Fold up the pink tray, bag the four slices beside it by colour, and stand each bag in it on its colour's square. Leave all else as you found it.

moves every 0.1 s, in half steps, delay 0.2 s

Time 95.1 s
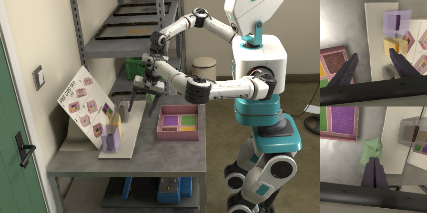C527 R477712718480598502402480509002e545636768 L463708645465593514407464500084e524650570

R576500450
R576500450500500494500
R576500453e503478486
R576502453499500496500e502476482
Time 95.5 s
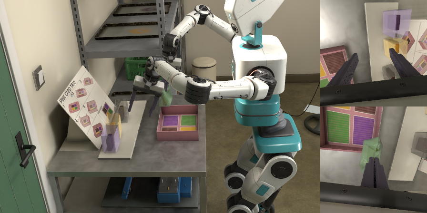C527 R496712706483599502402483509002e547632767 L463708645465593514407464500084e524650570

R578502451499500496500
R576500450499500496500
R572502454499500493500
R543500473
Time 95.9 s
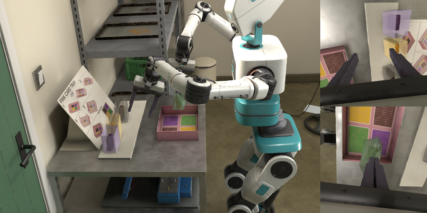C527 R511712697485599502402485509002e547628764 L463708645465593514407464500084e524650570

R514500492
hold
hold
hold
